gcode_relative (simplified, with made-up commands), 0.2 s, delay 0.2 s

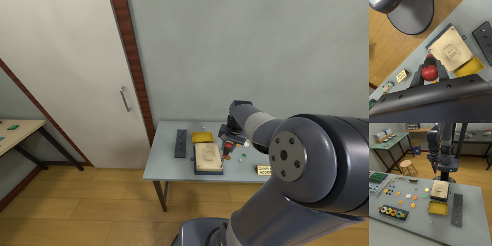R 412 -50 1025, 1 -1 -100, 45 89 0, 31. Base. Camera 26 155 1504, 77 1 -64, 2 -100 0

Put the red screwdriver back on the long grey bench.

G91 G1 X9.4 Y-9.2 Z13.1 A-3.6 B0.7 C-4.4 S21.8
